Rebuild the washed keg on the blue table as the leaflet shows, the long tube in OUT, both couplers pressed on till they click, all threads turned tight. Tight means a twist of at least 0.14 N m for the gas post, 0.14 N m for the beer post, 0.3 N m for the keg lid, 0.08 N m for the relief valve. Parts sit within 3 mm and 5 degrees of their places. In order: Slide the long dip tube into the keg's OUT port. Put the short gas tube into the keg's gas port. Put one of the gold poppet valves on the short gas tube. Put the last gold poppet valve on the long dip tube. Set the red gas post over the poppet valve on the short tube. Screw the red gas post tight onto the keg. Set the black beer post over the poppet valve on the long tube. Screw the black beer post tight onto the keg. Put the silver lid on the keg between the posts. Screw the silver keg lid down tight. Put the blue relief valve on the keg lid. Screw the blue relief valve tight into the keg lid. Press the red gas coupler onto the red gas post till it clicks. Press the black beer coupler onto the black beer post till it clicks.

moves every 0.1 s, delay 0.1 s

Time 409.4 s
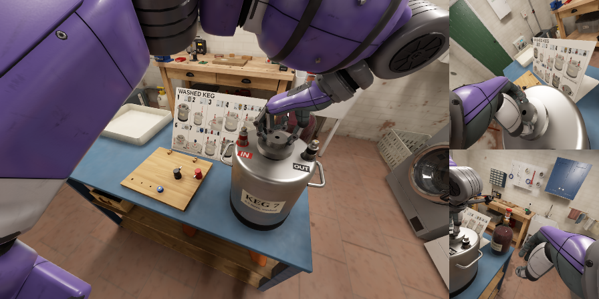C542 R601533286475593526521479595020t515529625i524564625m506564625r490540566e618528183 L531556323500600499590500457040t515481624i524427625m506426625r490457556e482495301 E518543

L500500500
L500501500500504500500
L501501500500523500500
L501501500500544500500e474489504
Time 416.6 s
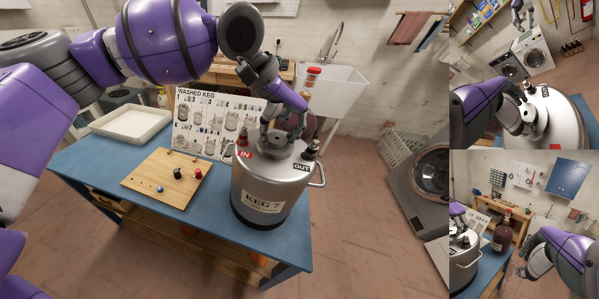C542 R601533286475593526521479595020t515529625i524564625m506564625r490540566e618528184 L531555322500600500401500486050t517484625i524420625m505419625r490460560e434518314 E518543

L501500499499450500500t498503500m501501500
L501500500499447499500t499500500r500500503
L501500500500445500500r500500502
L501500500500444500500e544475496
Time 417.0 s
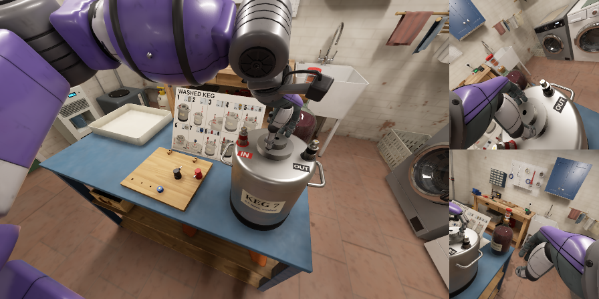C542 R601534286475593526521479595020t515529625i524564625m506564625r490540566e618528184 L531555321500600500438500422054t515488624i524419625m506419625r490460565e438508313 E518543

L501500500500443500500
L501500500500445501500
L501500500500444501500e553490490
L501501500499444501500e550485484
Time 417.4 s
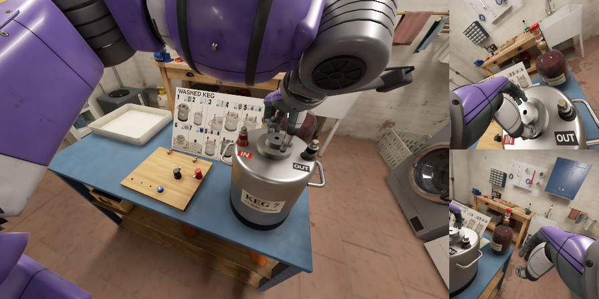C542 R601533286475593526521479595020t515529625i524564625m506564625r490540566e618528184 L531555322501600500516500401054t515488624i524419625m506419625r490460566e458500311 E518543

L501501499499444501500e546484480
L500500499499444501500e543486478
L500501500500454501500t500495500i500505500m500505500
L501503500500476500500e517503494
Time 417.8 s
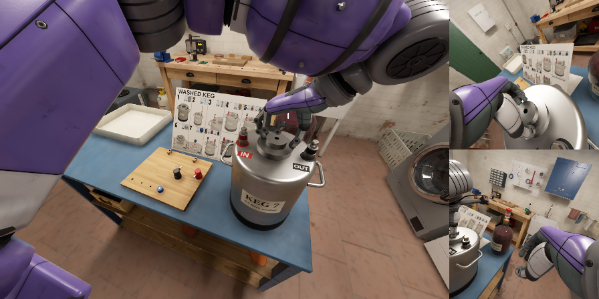C542 R601534286475593526521479595020t515529625i524564625m506564625r490540566e617528184 L531555322500600500583500445054t515487624i524419625m506419625r490460566e478494303 E518543

L500505500500492500500t500495500i500505500m500505500
L500503499t500496500i500499500m500500499
L501501499500509500500t500496500m500499500
L501501499500531500500
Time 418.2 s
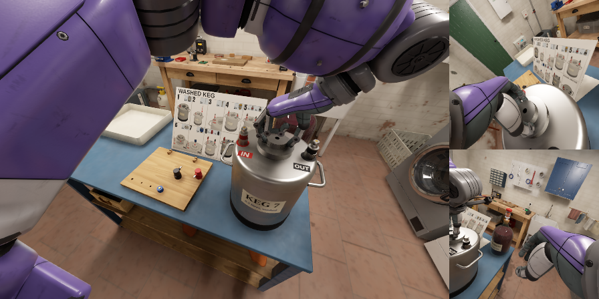C542 R601533286475593526521479595020t515529625i524564625m506564625r490540566e618528184 L531556321500600500588500453045t516481624i524421625m506422625r490460566e482495301 E518543

L500500500500548500500t499496500e469488506
L499500500500555499500t499496500
L500500500500555499500
L500500500500556500500t500496499i499504500m500504499e450511516
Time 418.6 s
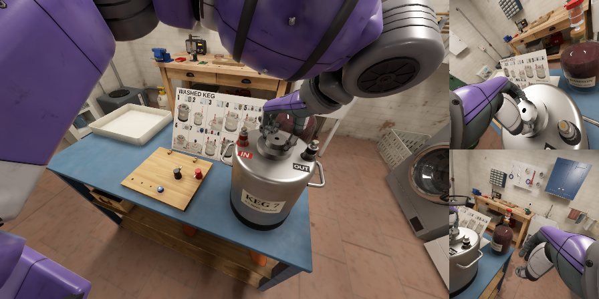C542 R601534286475593526521479595020t515529625i524564625m506564625r490540566e617528184 L531557321500600500530500404044t516479625i524420625m506421626r490460566e466492305 E518543

L499500500500554500500t500489497i499507499m500507498r500500497
L499500500500554499500t500482495i499509499m500511497
L499499500500555500500t500482496m500510498r500500497e449520507
L499499501500554500500t500482496r500500497
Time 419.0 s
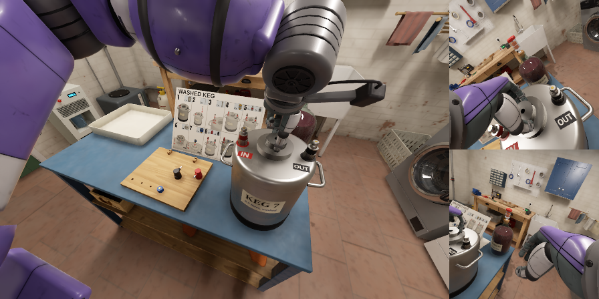C542 R601534286475593526521479595020t515529625i524564625m506564625r490540566e618528183 L531557321500600500459500409040t516478624i523423625m506422625r490460563e449498310 E518543

L500499501500552499500e464523503
L500499502500549499500r500500497
L501499502500548499500
L502499502500546500500r500499497e498530508
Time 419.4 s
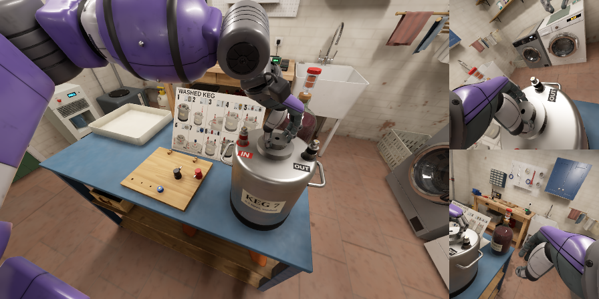C542 R601533286475593527521478595020t515529625i524564625m506564625r490540566e618528184 L531557321500600500408500461040t517478624i523424625m505423625r490460560e434507311 E518543

Re501502501 L502499501500547500500e511541512
L502499501499540500500t498489498i500503500m500504499r500500499
L502499501499526499500t499499500i500501500m500500499r500501501
L503499500499512499500t499500500i500499500m500499500r500501502
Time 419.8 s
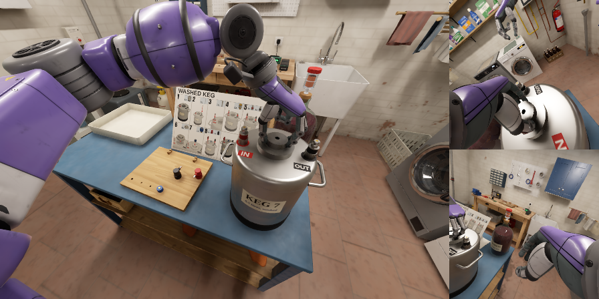C542 R601533286475593526521479595020t515529625i524564625m506564625r490540566e618528184 L530556322500600500402500522041t518480625i524424625m505423625r490459558e436521315 E518543

L502499499499505500500t498501500i500498500m500498500
Li500497500m500497501
Lt498501499i500496500m500496500
Lt497505499i500496500m500496500r500500502
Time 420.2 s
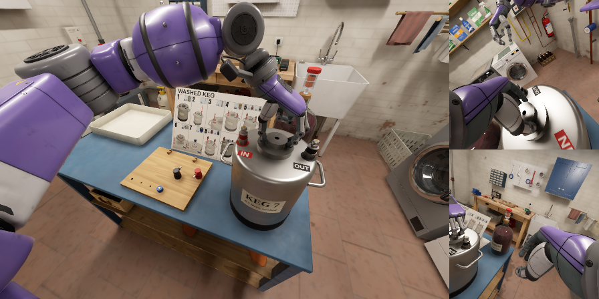C542 R601533286475593526521479595020t515529625i524564625m506564625r490540566e618528184 L531556322501600500404501529047t519483625i524422625m505421625r490460560e437523316 E518543

L501500500t496505499i500498500m501499500r500500504
L501499500500498501500t496505500r500500505
L500497500500494501500t499501500r500500504
L499497500500484500500
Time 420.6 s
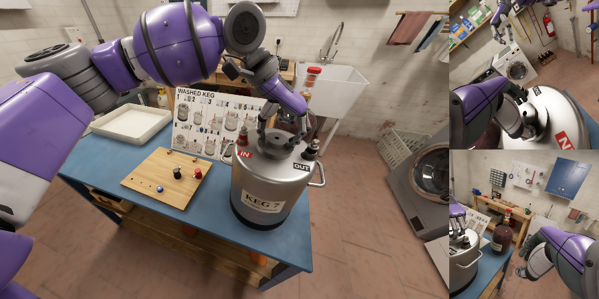C542 R601533286475593526521479595020t515529625i524564625m506564625r490540566e618528184 L531556322500600500404500526055t514489624i524420625m506419625r490460564e438522316 E518543

L499498499500468500500
L500499499500457500500r500500501
L501500499500452500500
L501500499499452500500
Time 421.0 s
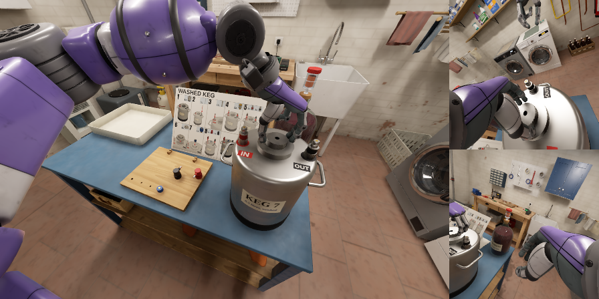C542 R601533286475593526521479595020t515529625i524564625m506564625r490540566e618528184 L531555322499600500405500469054t515488624i524420625m506419625r490460566e433514313 E518543

L501500499499449499500
L501500499500447499500e528475498
L501500500500445500500
L501500500500444500500e549479496
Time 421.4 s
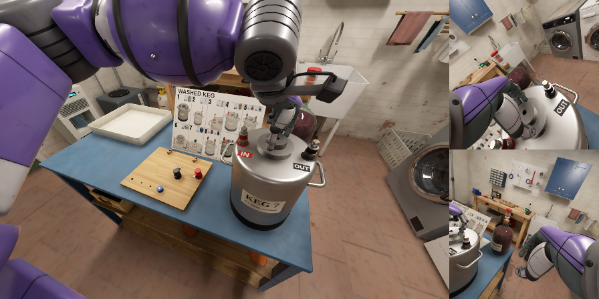C542 R601533286475593526521478595020t515529625i524564625m506564625r490540566e618529184 L531555321500600500447500415054t515488624i524420625m506419625r490460566e440507313 E518543

L501501500500444501500
L501500500499445501500e552487491
L501500499499445501500e550485486
L500501499500445501500e547481480
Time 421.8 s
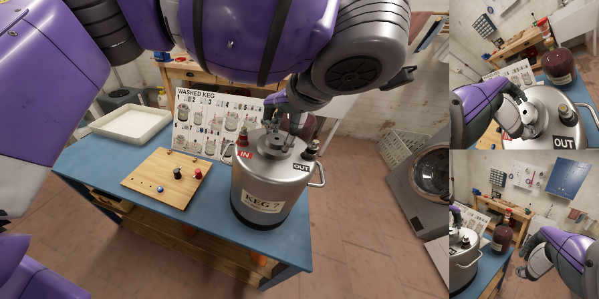C542 R601533286475593526521479595020t515529625i524564625m506564625r490540566e618528184 L531556322501600500527500404054t515488624i524420625m506419625r490460566e461500310 E518543

L500501499500445501500e544486479
L501500500500447500500t500498500i500502500m500502500e538494482
L501502500500463500500t500495500i500501500m500505500
L500504500500486500500t500495500i500500501m500505500
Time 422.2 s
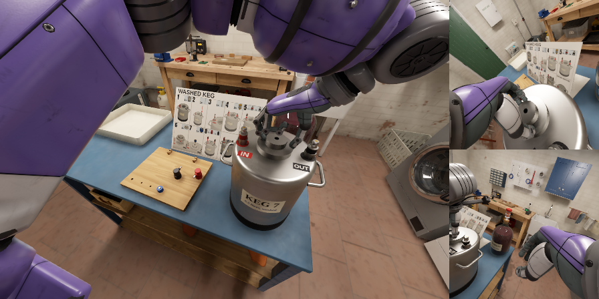C542 R601533286475593526521479595020t515529625i524564625m506564625r490540566e617528184 L531556321500600500589500455051t515486624i524420625m506420626r490460566e482495301 E518543

L499505500t500495500i500499500m500500499
L500502500500502500500t500496501m500498500
L501501500500519500500m500498500
L501500500500541500500t500496500e476488503
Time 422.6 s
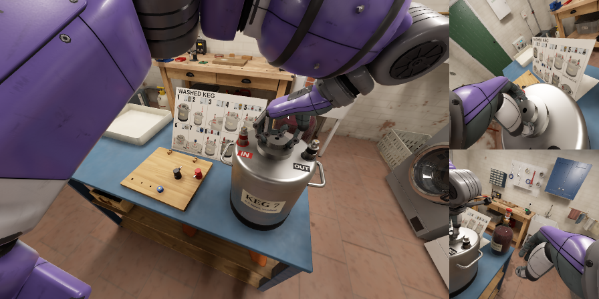C542 R601533286475593526521479595020t515529625i524564625m506564625r490540566e618528184 L531557322500600500588500453047t515481625i524419625m506420625r490460566e482495302 E518543

L499500500500552500500t499496500
L499500499500554500500t499495500
L499500499500556500500t499498499i500501500m500501500e451507516
L499500500500556500500t499491498i500505500m500505499r500500498
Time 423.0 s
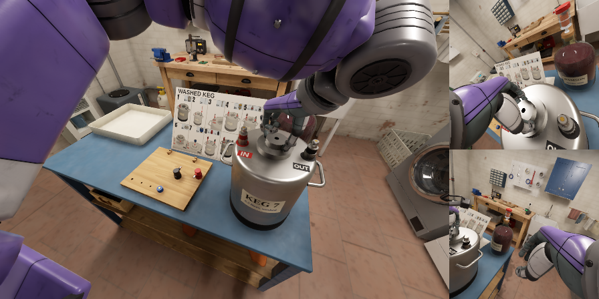C542 R601533286475593527521478595020t515529625i524564625m506564625r490540566e617528184 L531557321500600500520500402045t517478625i524419625m506419626r490460566e463493306 E518543

L499500501500555499500t499485496i499508499m500509498r500500497
L499500501500555499500t499482495i499508499m500510497e446517508
L499499501500554499500t499481495i499507499m500510498r500500497
L500499501500554499500r500500497
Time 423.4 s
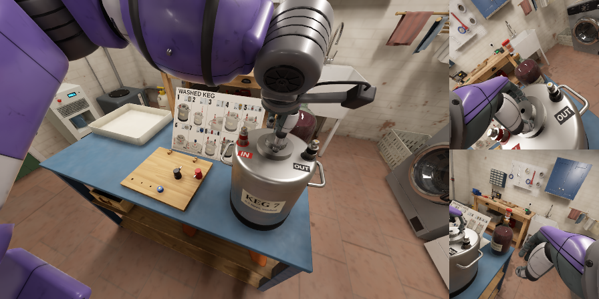C542 R601533286475593526521479595020t515529625i524564625m506564625r490540566e618528184 L531557321499600500451500413041t517478624i523423625m505421625r490460563e447498310 E518543

L500499502500552499500
L501499502500548499500r500499497e481521503
L502499502500546499500
L502498502500546499500e505538511
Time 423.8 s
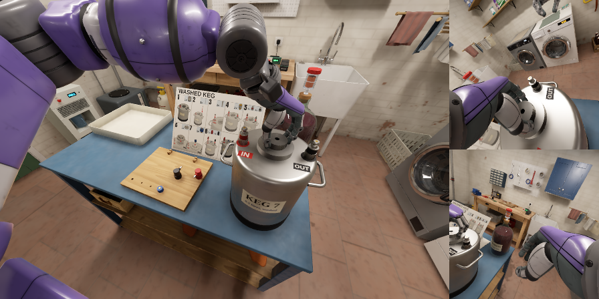C542 R601533286475593526521479595020t515529625i524564625m506564625r490540566e618528184 L531557321499600501405500470041t516478624i523424625m505422625r490459560e433508312 E518543

L502498502499545499500t500484497i500504500m501507499r500500498e516545513
L502498502499532499500t500493499i500501500m500502500r500500499
L503498500499518499500t499500500i500499500m500499500r500500501
L503499500499508500500t498500500i500498500m500498500
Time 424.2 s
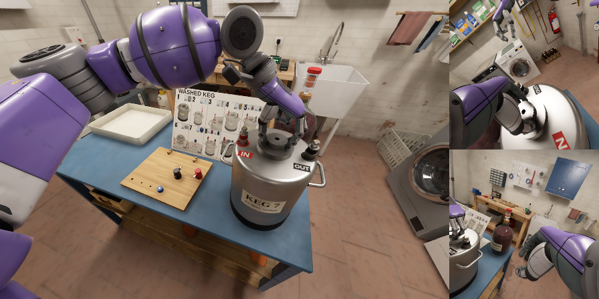C542 R601533286475593526521479595020t515529625i524564625m506564625r490540566e618528184 L530557322500600501403500524042t518480625i524424625m506423626r490459558e436522315 E518543

L502499500t498500500i500497500m500497500
Lt498500499i500497500m500496500
Lt498501499i500496500m500496500
L501500501500500500500t497500499i500498500m500498500
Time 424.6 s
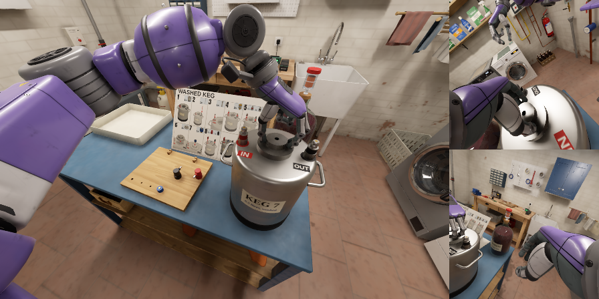C542 R601533286475593526521479595020t515529625i524564625m506564625r490540566e618528184 L531557322500600500404500529049t518484625i523421625m505419625r490459559e438523316 E518543

Lm500501500
L500498500500496500500i500501500
L500497500499491500500
L500497500500476500500
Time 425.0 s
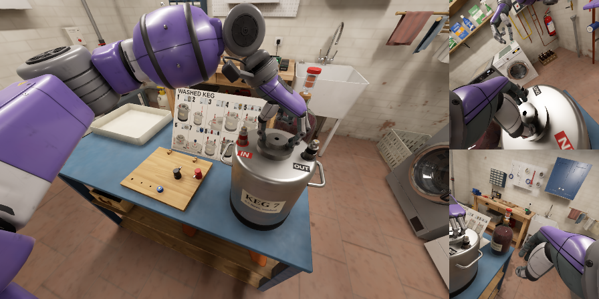C542 R601533286475593526521479595020t515529625i524564625m506564625r490540566e618528184 L531556322501600500403501522051t515485624i524420625m505419625r490459559e437523315 E518543

L500499500500461501500
L500499499500454500500t500498500e491474493
L500500498500452499500t500502500r500501502
L500500499499451499500i500499500r500501504
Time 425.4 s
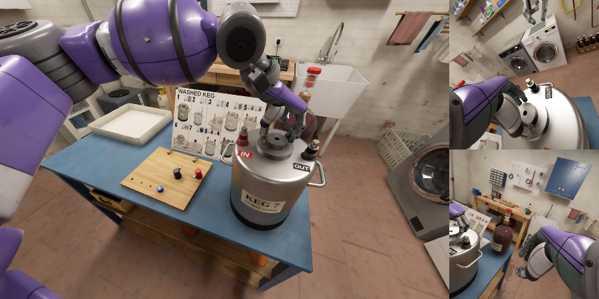C542 R601533286475593526521479595020t515529625i524564625m506564625r490540566e618528184 L531556322500600501405500468050t515484624i524420625m505419625r490459559e433516314 E518543

L501500500499448500500t500503500m501500500r500501505
L501500500499444500500r500500504e537474498
L501500499500444500500
L501499499500444500500
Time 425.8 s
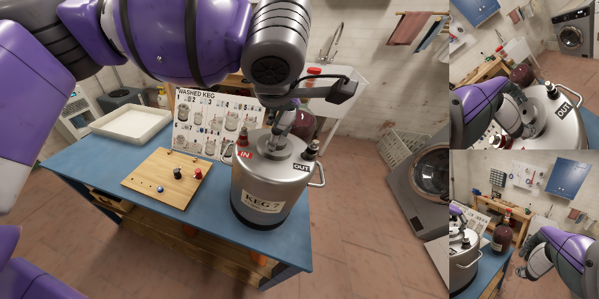C542 R601533286475593526521479595020t515529625i524564625m506564625r490540566e618528184 L531556321500600499455500410053t515487624i524420625m506419625r490460565e442506313 E518543

L501500500500444501500r500500501e554487493
L501500500500443501500e554488489
L501501499499444501500e551484483
L501501499499452501500t500495500i500504500m500505500e542482481
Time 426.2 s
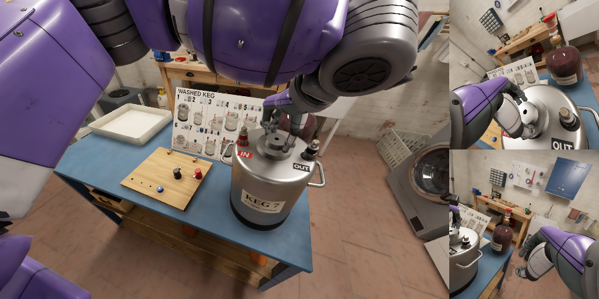C542 R601533286475593526521479595020t515529625i524564625m506564625r490540566e618528184 L531556321501600500546500411053t515487624i524419625m506419625r490460566e468497308 E518543

L500503499500474501500i500505500
L500505500500492500500i500505500m500505500
Lt500496500i500499500m500500499
Lt500501500i499500500m500501499
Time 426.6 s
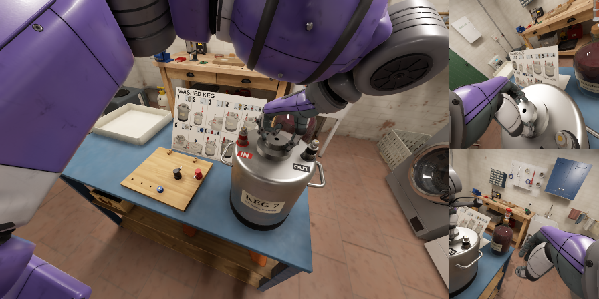C542 R601534286475593526521479595020t515529625i524564625m506564625r490540566e618528184 L531557322500600500566500424045t515482624i524423625m506423626r490460566e474496305 E518543

Lt501486498i499507499m500508498r500500499
L500500499500507500500t503468491i499518497m499517496r500500497
L500500499500523500500t505454480i498526493m499525491e484495502
L500500499500536500500t503458482i498524494m499523492r500500497
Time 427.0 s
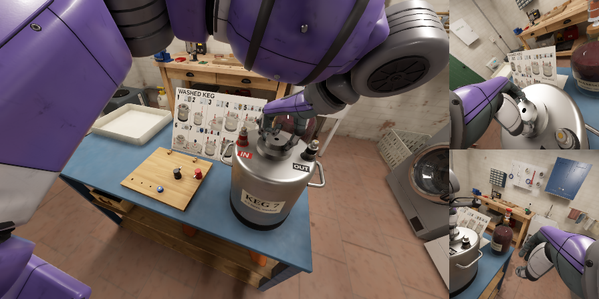C542 R601534286475593526521479595020t515529625i524564625m506564625r490540566e617528184 L531557321500600500553500415040t516478624i524424625m506424625r490460563e471495306 E518543

L500500499500540500500t503460484m500523492r500500497
L500500500500539500500t502465487i498521495m500521493e466500506
L500500500500537500500t501471490i498518496m500518495r500500497
L500500500500535500500t500478494i498514498m500514497r500499497
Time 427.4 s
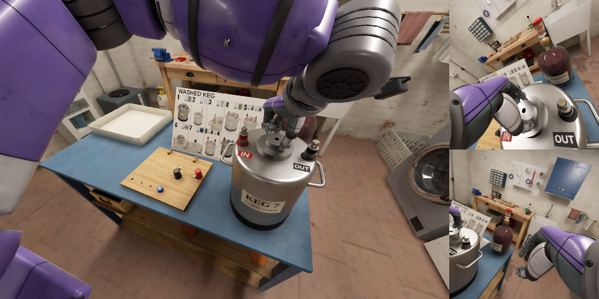C542 R601533286475593526521478595020t515529625i524564625m506564625r490540566e618528184 L531558321500600500504500400039t516478624i524424625m506424625r490460561e461495308 E518543

L501500500500534499500t500485497i498510499m500511498
L501500500500535499500t500490498i499507499m501508498r500499498e468511504
L500500500500534500500t501492499i500505500m501506499r500499498
L500500499500528500500t501493499i500504500
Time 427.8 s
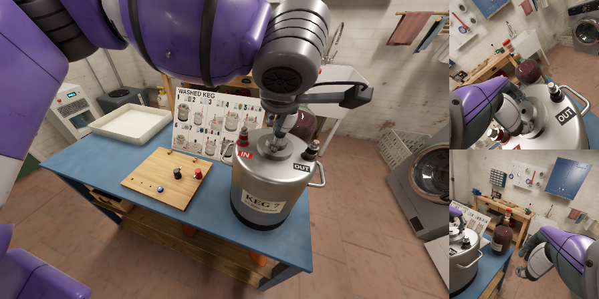C542 R601533286475593526521479595020t515529625i524564625m506564625r490540566e618528184 L531558322500600500454500411041t514480624i523424625m506424625r490459558e446499310 E518543

L501500499500515500500t501488498i499506499m500507498r500499499
Lt501482496i499509498m500510497
L501500499t501481496r500499500
Lt502480495i499509498m501510497
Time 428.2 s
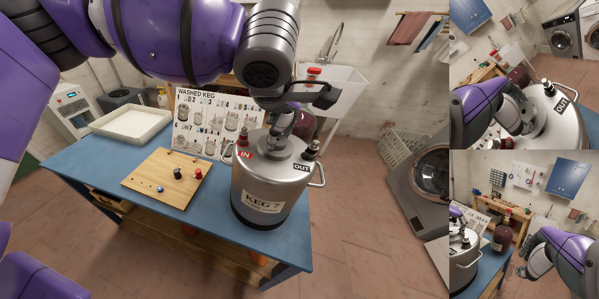C542 R601533286475593526521479595020t515529625i524564625m506564625r490540566e618528184 L531558322500600500437500422041t514480624i524425625m506425625r490458556e440502311 E518543

L500499499500504500500t502479495m501511497
L500499499500515500500r500500499
L501500499500523500500m500511497e486507500
L501499500500527500500
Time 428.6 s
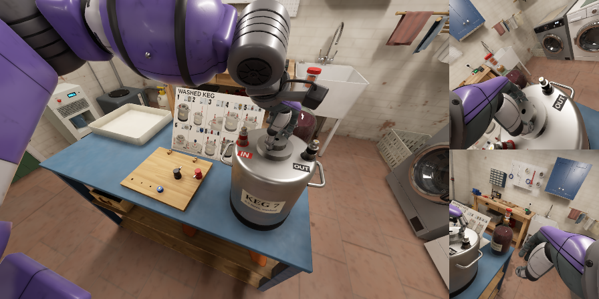C542 R601533286475593526521479595020t515529625i524564625m506564625r490540566e618528184 L531558322500600500427500432040t514480624i524425625m506425625r490457556e438503311 E518543

L501499500500528500500
L501499500500528500500
L501499500500523499500
L501499500500513499500
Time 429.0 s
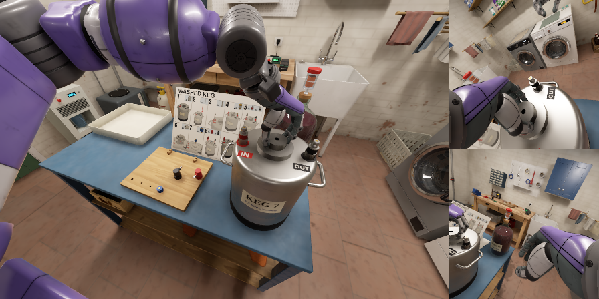C542 R601533286475593526521479595020t515529625i524564625m506564625r490540566e618528184 L531557322500600500406500467040t515480624i524425625m506425625r490457555e433508311 E518543

hold
hold
L501499499500512500500
L501499500500524501500
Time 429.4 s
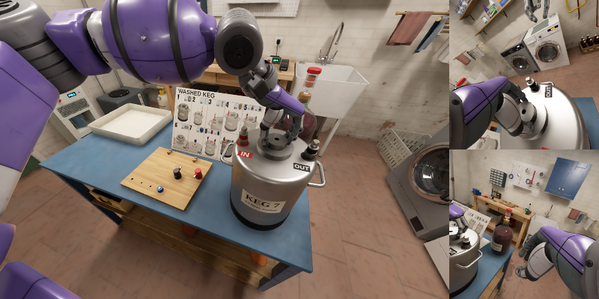C542 R601533286475593526521479595020t515529625i524564625m506564625r490540566e618528184 L531557322500600501403501476040t515480624i523425625m506425625r490457555e432511312 E518543

L501499500500529500500e507513505
L502499499499527500500
L502499499499517500500
hold
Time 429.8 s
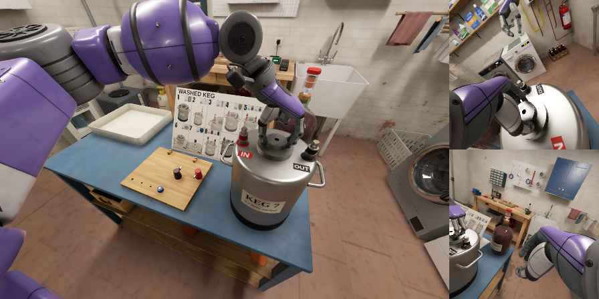C542 R601533286475593526521479595020t515529625i524564625m506564625r490540566e618528184 L531558322500600500401500514040t516481624i523426625m506426625r490457555e435516314 E518543

L501499499500501500500
hold
L501499499500501500500t501485497i499506499m500507498
L502499499500504500500t500495500i500502500m500502500
L502499499500507500500t500501500i500499500m500499500
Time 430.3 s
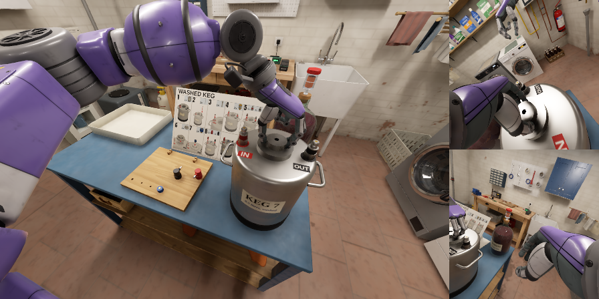C542 R601533286475593526521479595020t515529625i524564625m506564625r490540566e618528184 L531558322501600500401500517041t516481624i523426625m506426625r490457555e435518314 E518543

Lt499501500m500498500
Lt499500500i500497500m500497500
L500497500499497501500t499500500i500497500m500497500
L500495500499490501500t499503499i500495500m500495500r500501502
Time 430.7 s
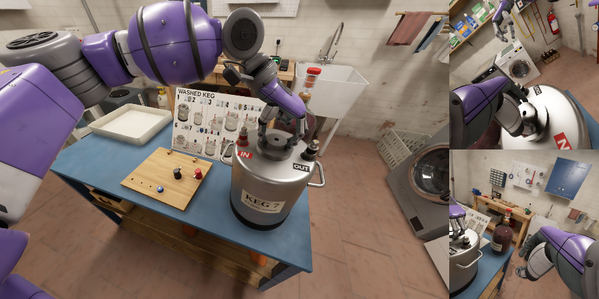C542 R601533286475593526521479595020t515529625i524564625m506564625r490540566e618528184 L531557322501600500403501522047t517485625i524424625m506423625r490457555e436518315 E518543

L500497499500475501500t498503499r500501505e490478493
L499499499500462500500r500502508
L499499499500457500500t499501500r500502506e494468489
L500500499500456500500r500501505
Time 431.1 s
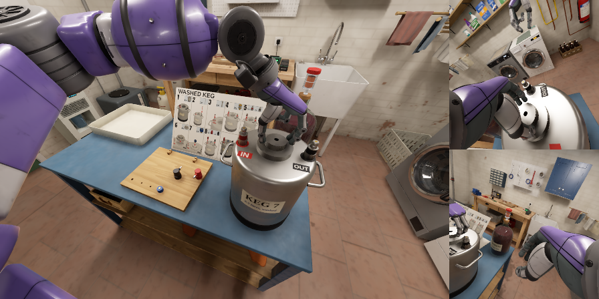C542 R601534286475593526521479595020t515529625i524564625m506564625r490540566e618528184 L531556322500600500401500488054t515488624i524420625m506419625r490459560e433511312 E518543

L501500499500455500500r500500503
L501500499499451500500
L501500500500448499500t500499500
L501500500500446500500
